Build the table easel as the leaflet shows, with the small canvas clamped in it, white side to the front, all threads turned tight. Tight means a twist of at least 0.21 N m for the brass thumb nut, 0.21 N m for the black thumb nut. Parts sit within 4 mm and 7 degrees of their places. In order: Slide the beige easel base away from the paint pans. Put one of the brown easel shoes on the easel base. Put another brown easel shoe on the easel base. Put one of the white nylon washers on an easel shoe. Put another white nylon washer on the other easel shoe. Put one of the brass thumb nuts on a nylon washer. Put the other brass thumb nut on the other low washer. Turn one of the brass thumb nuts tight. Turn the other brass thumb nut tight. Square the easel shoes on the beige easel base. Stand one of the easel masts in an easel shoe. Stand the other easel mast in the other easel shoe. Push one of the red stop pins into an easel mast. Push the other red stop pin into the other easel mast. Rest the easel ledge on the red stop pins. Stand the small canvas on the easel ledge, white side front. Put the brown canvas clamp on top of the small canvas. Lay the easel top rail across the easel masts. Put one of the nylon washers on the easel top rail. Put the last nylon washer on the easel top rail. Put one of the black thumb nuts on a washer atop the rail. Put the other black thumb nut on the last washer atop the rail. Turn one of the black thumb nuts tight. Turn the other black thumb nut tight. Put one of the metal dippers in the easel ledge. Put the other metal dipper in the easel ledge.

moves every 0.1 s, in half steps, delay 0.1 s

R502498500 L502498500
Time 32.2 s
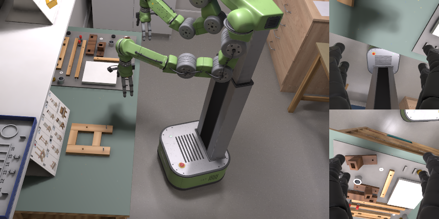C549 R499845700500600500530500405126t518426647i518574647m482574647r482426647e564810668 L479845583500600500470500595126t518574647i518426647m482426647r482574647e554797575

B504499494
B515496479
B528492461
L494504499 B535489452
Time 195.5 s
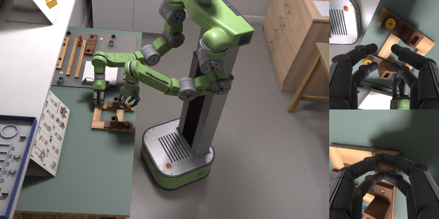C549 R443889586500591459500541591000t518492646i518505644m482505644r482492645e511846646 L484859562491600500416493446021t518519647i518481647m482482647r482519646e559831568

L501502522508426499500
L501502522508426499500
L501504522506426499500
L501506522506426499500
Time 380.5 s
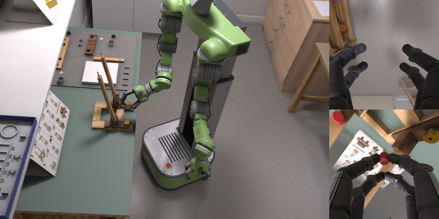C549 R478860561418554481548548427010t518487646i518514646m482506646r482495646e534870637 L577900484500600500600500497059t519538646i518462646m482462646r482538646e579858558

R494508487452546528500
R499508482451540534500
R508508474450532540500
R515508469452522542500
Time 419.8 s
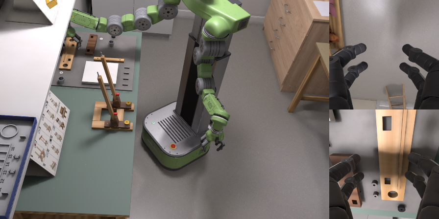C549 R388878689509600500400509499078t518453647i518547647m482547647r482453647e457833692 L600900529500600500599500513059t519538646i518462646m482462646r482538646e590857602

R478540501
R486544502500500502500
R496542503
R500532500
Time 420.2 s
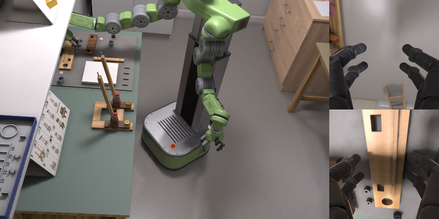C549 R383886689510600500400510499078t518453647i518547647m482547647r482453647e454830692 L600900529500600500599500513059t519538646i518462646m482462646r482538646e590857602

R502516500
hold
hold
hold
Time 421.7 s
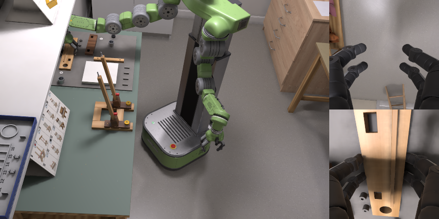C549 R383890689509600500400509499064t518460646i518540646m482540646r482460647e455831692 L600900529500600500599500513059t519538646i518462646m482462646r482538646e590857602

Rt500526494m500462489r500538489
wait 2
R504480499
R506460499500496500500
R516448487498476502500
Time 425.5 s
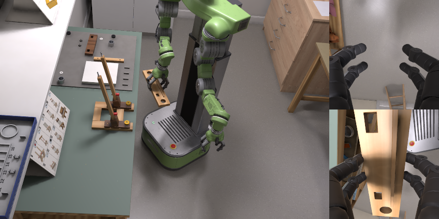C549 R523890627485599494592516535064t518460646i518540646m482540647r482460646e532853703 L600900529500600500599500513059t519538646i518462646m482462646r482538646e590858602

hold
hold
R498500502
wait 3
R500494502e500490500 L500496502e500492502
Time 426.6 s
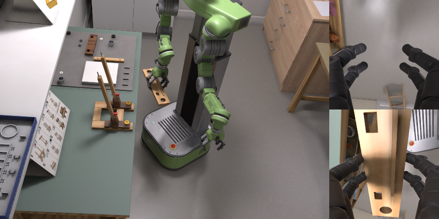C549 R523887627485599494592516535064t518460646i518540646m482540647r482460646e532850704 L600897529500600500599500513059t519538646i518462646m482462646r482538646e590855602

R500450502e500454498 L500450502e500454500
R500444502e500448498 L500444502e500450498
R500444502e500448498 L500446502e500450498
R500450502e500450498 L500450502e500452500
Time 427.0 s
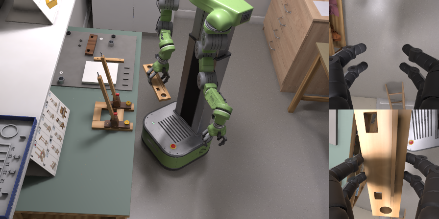C549 R523876627485599494592516535064t518460646i518540646m482540647r482460646e532841704 L600886529500600500599500513059t519538646i518462646m482462646r482538646e590846602

R500454502e500454498 L500454502e500454500
R500454502e500454498 L500456500e500456500
R500454502e500454498 L500456502e500456500
R500454502e500454498 L500454502e500456500
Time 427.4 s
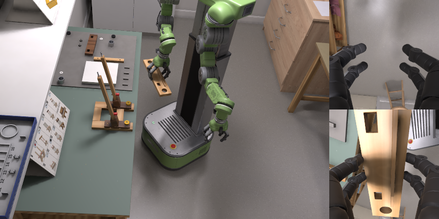C549 R523867627485599494592516535064t518460646i518540646m482540647r482460646e532831704 L600877529500600500599500513059t519538646i518462646m482462646r482538646e590836602

R500454502e500454498 L500452502e500456500
R500452502e500454498 L500454502e500456500
R500454502e500454498 L500454502e500456500
R500454502e500456498 L500456502e500456500
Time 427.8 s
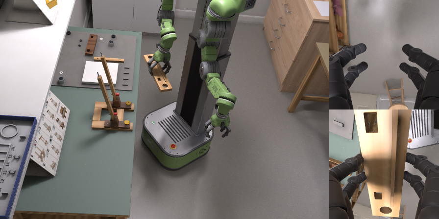C549 R523857627485599494592516535064t518460646i518540646m482540647r482460646e532821704 L600867529500600500599500513059t519538646i518462646m482462646r482538646e590827602

R500456502e500456498 L500456502e500456500
R500454502e500454498 L500456502e500456500
R500454502e500454498 L500456502e500456500
R500454502e500456498 L500454502e500456500
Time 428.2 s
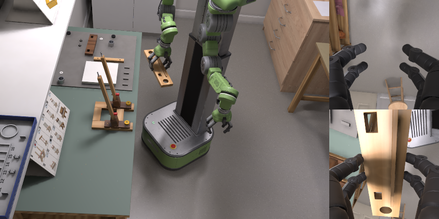C549 R523848627485599494592516535064t518460646i518540646m482540647r482460646e532812704 L600858529500600500599500513059t519538646i518462646m482462646r482538646e590817602

R500456502e500456498 L500456502e500456500
R500458502e500456500 L500458502e500458500
R500462502e500460500 L500464502e500462500
R500470502e500466500 L500470502e498466502
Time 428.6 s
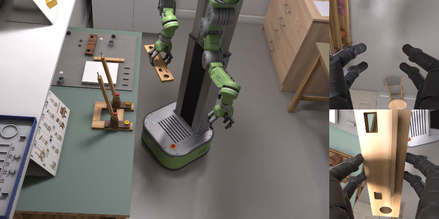C549 R523839627485599494592516535064t518460646i518540646m482540647r482460646e532803704 L600849529500600500599500513059t519538646i518462646m482462646r482538646e590808602

R500482502e500478500 L500482502e498478502
Re500492500
hold
Re500498500 Le500500500
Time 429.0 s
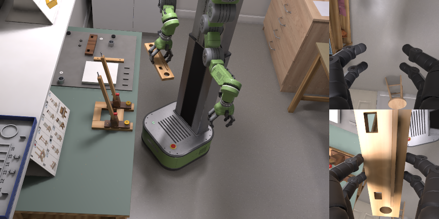C549 R523836627485599494592516535064t518460646i518540646m482540647r482460646e532798704 L600846529500600500599500513059t519538646i518462646m482462646r482538646e590803602

hold
hold
R492482487500502500500
R481466467500504500500
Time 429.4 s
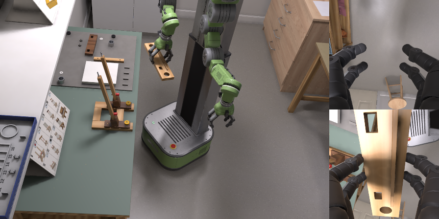C549 R523836627485599495592516535064t518460646i518540646m482540647r482460646e532798704 L600846529500600500599500513059t519538646i518462646m482462646r482538646e590803602

R464454439500506500500e498482425
R453450422500508500500e493478404
R446444411500510500500e485474391
R443442410500510500500
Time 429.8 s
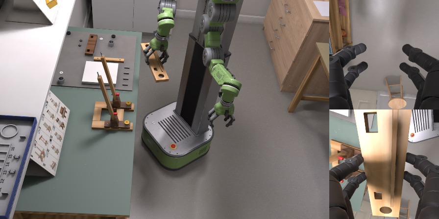C549 R515827613485599496594515530064t518460646i518540646m482540647r482460646e531795690 L600846529500600500599500513059t519538646i518462646m482462646r482538646e590803603

R443442410498510500500
R442440414498510500500
R441438418498510500500
R439436421496510501500
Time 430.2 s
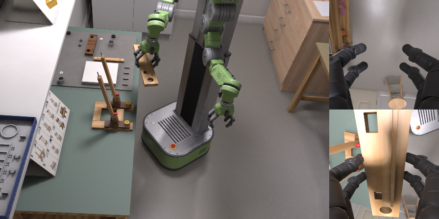C549 R502815594486599498596514523064t518460646i518540646m482540647r482460646e526785667 L600846529500600500599500513059t519538646i518462646m482462646r482538646e590803603

R438432425496510503500
R436430429498510502500
R433426436498512500500
R428424442496514501500
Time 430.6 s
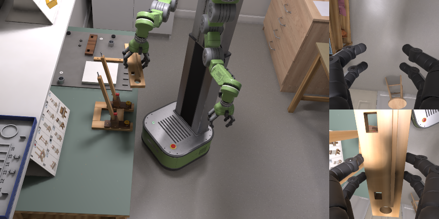C549 R489802578486599499598514516064t518460646i518540646m482540647r482460646e519772649 L600846529500600500599500513059t519538646i518462646m482462646r482538646e590803603

R422422456496516503500
R420430468498516502500
R426454481498512500500e459434472 Le500502498
R440478493498508500500
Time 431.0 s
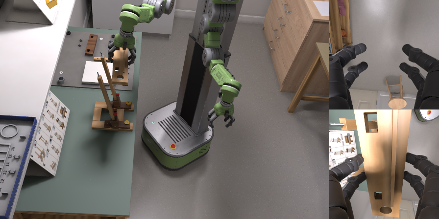C549 R472787568485599501599515505064t518460646i518540646m482540647r482460646e509757635 L600846529500600500599500513059t519538646i518462646m482462646r482538646e590803603

R465492499
R490498502498502502500
hold
hold
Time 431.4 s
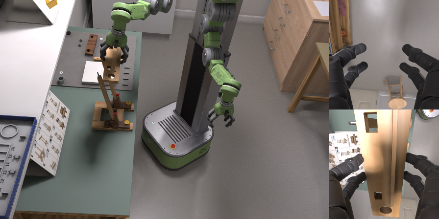C549 R466786567485599501599515502064t518460646i518540646m482540647r482460646e504751633 L600846529500600500599500513059t519538646i518462646m482462646r482538646e590803603

R501498504498500500500
hold
R487500506
R466504505
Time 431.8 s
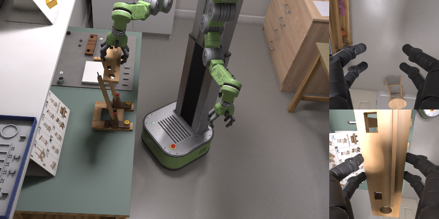C549 R466786567485599500599515502064t518460646i518540646m482540647r482460646e504752634 L600846529500600500599500513059t519538646i518462646m482462646r482538646e590803603

R448508504
R440510503
R452510504499500494500
R472514504498500486500
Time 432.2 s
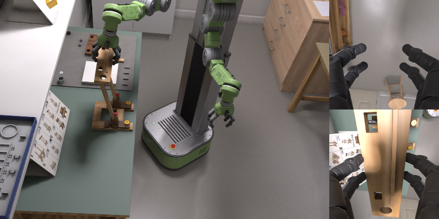C549 R455789567486599500599514501064t518460646i518540646m482540647r482460646e499752632 L600846529500600500599500513059t519538646i518462646m482462646r482538646e590803603

R491516506499500480500
R499516506500500476500
R501514506500500474500
R499516504498500474500
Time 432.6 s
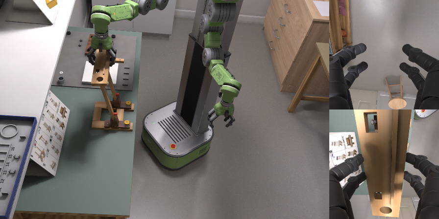C549 R453793568502600501600498501064t518460646i518540646m482540647r482460646e492750631 L600846529500600500599500513059t519538646i518462646m482462646r482538646e590803603

R499512504499500480500
hold
R501498506
hold
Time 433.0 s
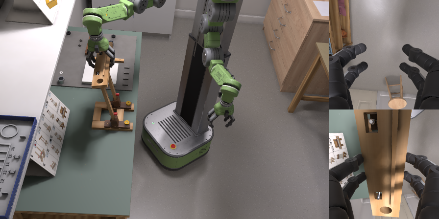C549 R453795567513599500599487501064t518460646i518540646m482540647r482460646e487748630 L600846529500600500599500513059t519538646i518462646m482462646r482538646e590803603

hold
hold
hold
R501498506
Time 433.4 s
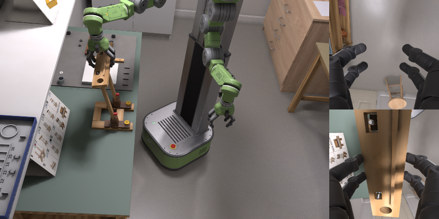C549 R453795568513599500599487501064t518460646i518540646m482540647r482460646e488749631 L600846529500600500599500513059t519538646i518462646m482462646r482538646e590803603

hold
hold
hold
R505502505
R507508505
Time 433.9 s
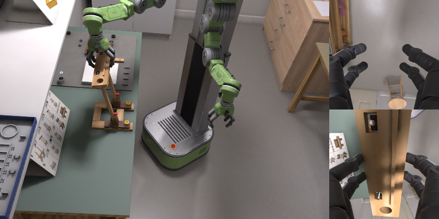C549 R453795568513599500599487501064t518460646i518540646m482540647r482460646e488749631 L600846529500600500599500513059t519538646i518462646m482462646r482538646e590803603

R507512505
R505508503
hold
hold
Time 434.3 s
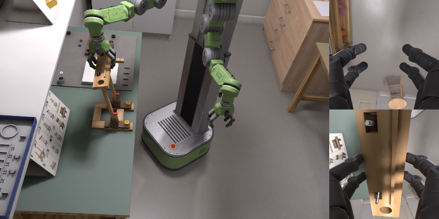C549 R454798568513599500599487501064t518460646i518540646m482540647r482460646e488751631 L600846529500600500599500513059t519538646i518462646m482462646r482538646e590803603

hold
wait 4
R505506505
R507518505
R507526505
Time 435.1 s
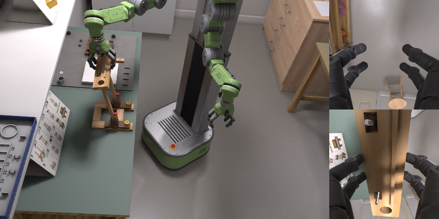C549 R454799568513599500599487501064t518460646i518540646m482540647r482460646e488752631 L600846529500600500599500513059t519538646i518462646m482462646r482538646e590803603

R507526505
R507524505
R507524505
R507524503
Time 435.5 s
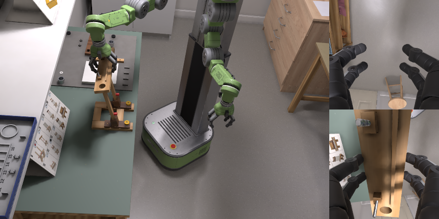C549 R455805568513599500599487501064t518460646i518540646m482540647r482460646e489757631 L600846529500600500599500513059t519538646i518462646m482462646r482538646e590803603

R509524505500502498500
R507524505
R507524505
R507526505
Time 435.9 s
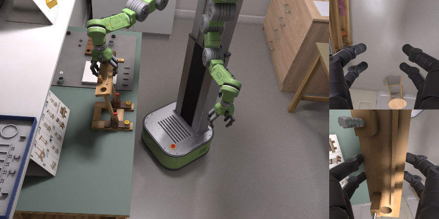C549 R456810568514599500599486501064t518460646i518540646m482540647r482460646e490761632 L600846529500600500599500513059t519538646i518462646m482462646r482538646e590803603

R507524503
R507524503
R507524505
R509524505
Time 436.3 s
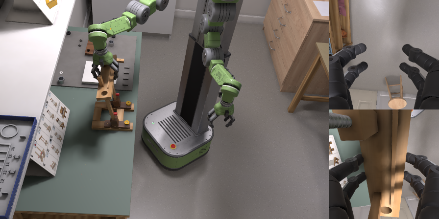C549 R458816568514599500599486501064t518460646i518540646m482540647r482460646e491766632 L600846529500600500599500513059t519538646i518462646m482462646r482538646e590803603

R507524505
R507524505
R507524505
R507522503
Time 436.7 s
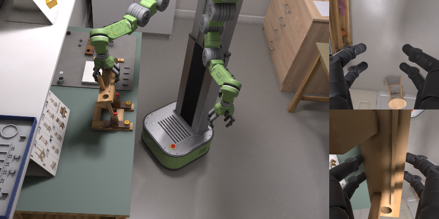C549 R459822568514599500599486501064t518460646i518540646m482540647r482460646e492770633 L600846529500600500599500513059t519538646i518462646m482462646r482538646e590803603

R507524503
R507526505
R507524505
R507524505
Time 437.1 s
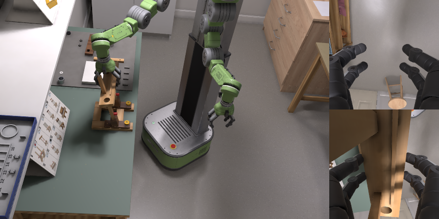C549 R460828568514599500599486501064t518460646i518540646m482540647r482460646e493774633 L600846529500600500599500513059t519538646i518462646m482462646r482538646e590803603

R507524503
R507524503
R507524503
R507524505
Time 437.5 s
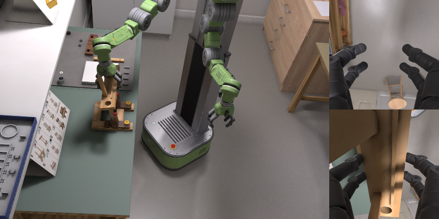C549 R461834568514599500599486501064t518460646i518540646m482540647r482460646e493777634 L600846529500600500599500513059t519538646i518462646m482462646r482538646e590803603

R507524505
R507524505
R507524503
R509524503
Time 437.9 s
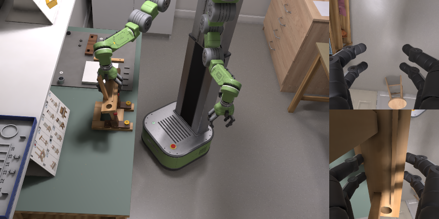C549 R463840568514599500599486501064t518460646i518540646m482540646r482460646e494780634 L600846529500600500599500513059t519538646i518462646m482462646r482538646e590803603

R507524503
R507524503
R507524505
R507522505
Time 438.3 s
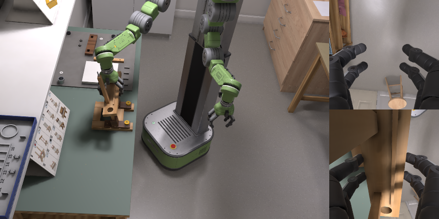C549 R464846568514599500599486501064t518460646i518540646m482540647r482460646e495782634 L600846529500600500599500513059t519538646i518462646m482462646r482538646e590803603

R507524505
R507524503
R507524503
R507524503
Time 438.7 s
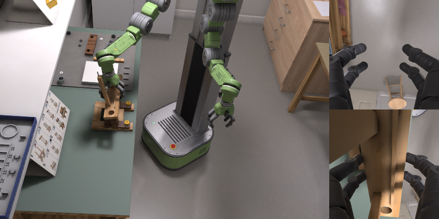C549 R465851568514599500599486501064t518460646i518540646m482540647r482460646e496784635 L600846529500600500599500513059t519538646i518462646m482462646r482538646e590803603

R507524503
R507524503
R507522505
R507520505
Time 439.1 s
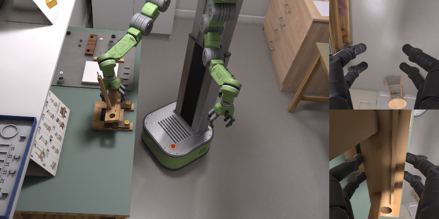C549 R466857568514599500599486501064t518460646i518540646m482540647r482460646e496785634 L600846529500600500599500513059t519538646i518462646m482462646r482538646e590803603

R507518503
R503510504
hold
hold
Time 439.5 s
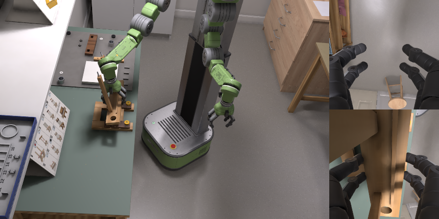C549 R467862568514599500599486501064t518460646i518540646m482540647r482460646e497786634 L600846529500600500599500513059t519538646i518462646m482462646r482538646e590803603

hold
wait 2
R500496502
hold
hold
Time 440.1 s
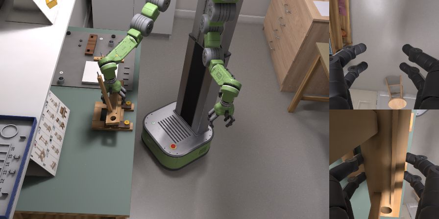C549 R467862568514599500599486501064t518460646i518540646m482540647r482460646e497786634 L600846529500600500599500513059t519538646i518462646m482462646r482538646e590803603

hold
R501498504t500513498i500480497m500480497r500520497
Rt500499500i500499500m500499500r500501500
Ri500501500m500501500r500499500
Rt500498500i500501500m500501500r500499500
Rt500499500i500501500m500501500r500498500
Rt500498500i500502500m500502500r500498500
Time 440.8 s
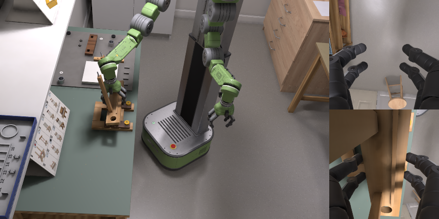C549 R467862568514599500599486501069t518458646i518543647m482543647r482458647e497786634 L600846529500600500599500513059t519538646i518462646m482462646r482538646e590803603

Rt500495500i500505500m500505500r500494500
Rr500495500
Rt500497500i500503500m500503500r500497500
hold
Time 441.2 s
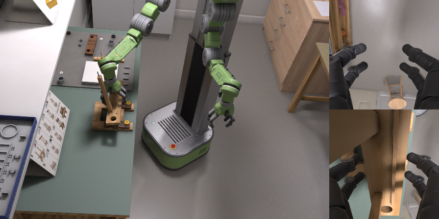C549 R467862568514599500599486501077t518453646i518547647m482547647r482453647e496785634 L600846529500600500599500513059t519538646i518462646m482462646r482538646e590803603

R498484502
R494462503
R503448504
R527448506
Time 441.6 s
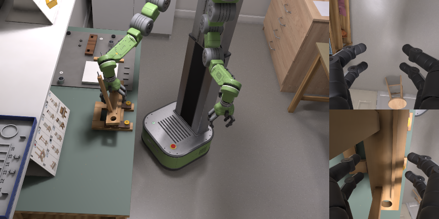C549 R466857568513599500599487501078t518453646i518547647m482547647r482453647e496785634 L600846529500600500599500513059t519538646i518462646m482462646r482538646e590803603

R557456505
R583464503
R592472504
R583476503
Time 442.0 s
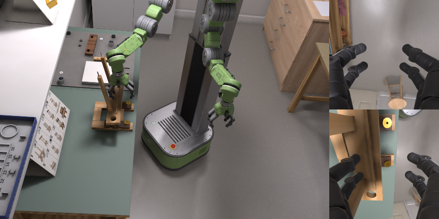C549 R479848568513599500599487501078t518453646i518547647m482547647r482453647e503790638 L600846529500600500599500513059t519538646i518462646m482462646r482538646e590803603

R561482503
R529492504
R507498503
hold
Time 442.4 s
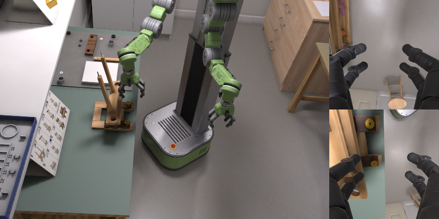C549 R490845568513599500599487501078t518453646i518547647m482547647r482453647e509793640 L600846529500600500599500513059t519538646i518462646m482462646r482538646e590803603

hold
hold
R503486506497488505500
R503476508491472509500
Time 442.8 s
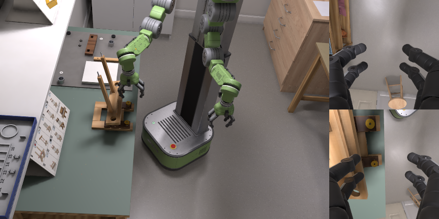C549 R489845568513599500599487501078t518453646i518547647m482547647r482453647e509793639 L600846529500600500599500513059t519538646i518462646m482462646r482538646e590803603

R504474512486454514500
R505480517485442519500
R505486519486434525500
R505490519488432526500
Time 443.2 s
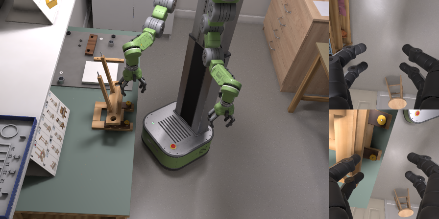C549 R490841570503600493593500536078t518453646i518547647m482547647r482453647e513795644 L600846529500600500599500513059t519538646i518462646m482462646r482538646e590803603

R505494519490432528500
R505498521492434530500 L500498502
R505502521495434531500
R505502521497434531500
